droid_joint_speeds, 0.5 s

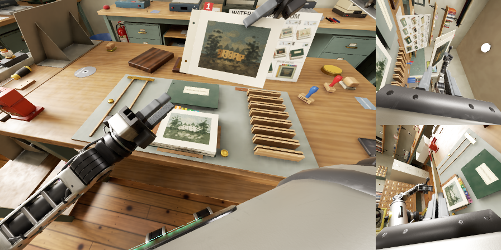R joints 101 71 -84 76 -32 91 -20, 450 -315 325, 6 86 -50, 61 -43 -67, 3. L joints 24 35 -57 126 15 0 -72, 358 -61 207, 37 -89 26, -21 19 96, 30. Torso joints 427. Base. Head -20 52. Camera 111 -26 433, 58 -21 -79, -34 -94 0

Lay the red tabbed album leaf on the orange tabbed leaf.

[-0.30, -0.05, -0.07, 0.06, 0.40, -0.22, 0.23, 1.00, 0.00, 0.00, 0.00, 0.00, 0.00, 0.00, 0.00, 0.73, 0.000, 0.000, 0.000, 0.000, 0.00, 0.00]
